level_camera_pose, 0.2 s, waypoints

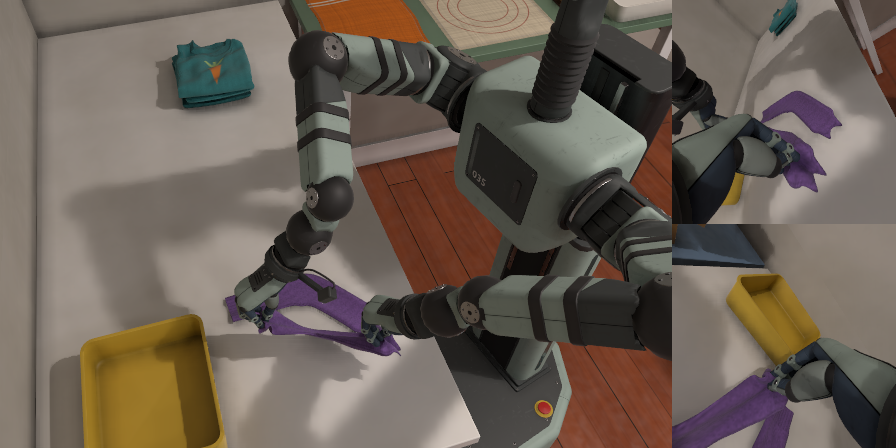R -127 897 546, 0 100 0, -93 0 -36, 0, tips 13 33 105, 19 42 106, 4 42 106, -11 38 103. L 79 896 521, -1 100 -1, 79 0 -61, 0, tips 11 -41 102, 18 -35 103, 3 -41 106, -11 -39 102. Base. Camera 1001, 0 76 64, 100 0 0
R468724386500600500407500464000t500500500i500500500m500500500r500500500 L520724380499600499579500439000t500500500i500500500m500500500r500500500 B500500500

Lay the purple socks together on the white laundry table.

R465722398500600500406500466001t506541473i495474485m500487492 L517722393499600500578501437000t508469477i496519487m502516490
